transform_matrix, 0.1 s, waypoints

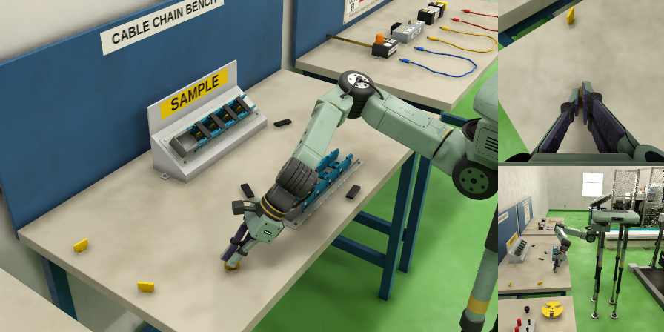R 514 543 34, 30 49 -82, 85 -52 0, 4. Base. Camera -205 1179 930, 60 -57 -56, -69 -72 0
matrix: 0.427 0.854 0.296 0.514 0.699 -0.520 0.491 0.543 0.574 -0.002 -0.819 0.034; gripper: 0.004
base: 0.000 0.000 0.000

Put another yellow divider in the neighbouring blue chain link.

matrix: 0.426 0.855 0.297 0.514 0.699 -0.519 0.492 0.543 0.574 -0.002 -0.819 0.054; gripper: 0.000
